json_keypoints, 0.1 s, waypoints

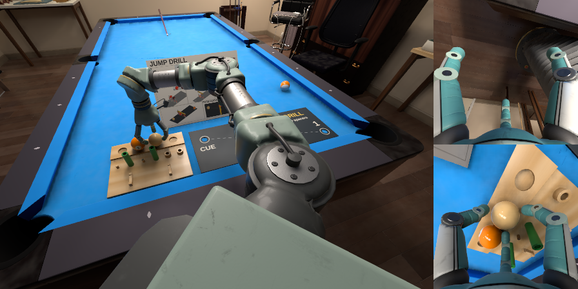R 540 -381 58, -1 0 -100, -75 66 0, 64, tips 0 -41 147, 34 20 146, -35 20 146. L 396 239 225, 0 0 -100, 0 -100 0, 142, tips 0 82 147, 71 -41 147, -71 -41 147. Base. Head -60 47. Camera 65 -70 555, 34 -59 -73, -87 -50 0
{"right": {"points": [541.1, -381.1, 178.4, 571.8, -409.3, 58.3, 509.1, -353.7, 58.5], "thumb": [0.0, -40.6, 146.9], "index": [34.0, 19.7, 146.2], "middle": [-34.5, 19.9, 146.4]}, "left": {"points": [396.6, 238.7, 345.2, 396.4, 157.8, 225.1, 396.4, 319.9, 225.3], "thumb": [0.0, 82.0, 146.6], "index": [71.1, -41.0, 146.5], "middle": [-71.1, -41.0, 146.5]}, "base": [0.0, 0.0, 0.000], "head": [-1.050, 0.820]}

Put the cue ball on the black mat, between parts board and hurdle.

{"right": {"points": [540.3, -381.4, 162.2, 572.2, -409.5, 42.5, 510.2, -353.3, 42.0], "thumb": [0.0, -40.7, 146.9], "index": [34.2, 19.7, 146.1], "middle": [-34.1, 20.3, 146.3]}, "left": {"points": [396.1, 238.4, 345.5, 396.0, 157.5, 225.4, 396.0, 319.6, 225.6]}, "base": [0.0, -0.1, 0.000], "head": [-1.033, 0.818]}
